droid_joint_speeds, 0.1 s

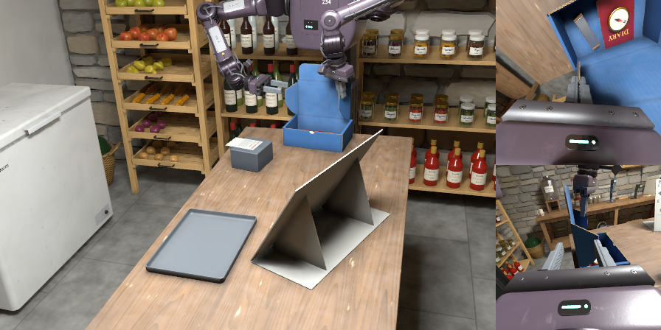R joints 74 69 -121 114 9 47 -126, 354 -67 1024, -5 100 -6, 100 5 -5, 56. L joints 120 38 -125 120 -74 24 -37, 364 188 1031, -22 9 -97, -35 -94 0, 2. Torso joints 803. Base. Camera 2157 848 1694, -76 -47 -45, -49 87 -6

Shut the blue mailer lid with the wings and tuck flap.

[-0.20, -0.32, 0.07, -0.05, 0.18, -0.17, -0.05, 0.49, 0.00, 0.00, 0.01, 0.02, 0.00, 0.00, 0.02, 1.00, 0.000, 0.000, 0.000, 0.00]
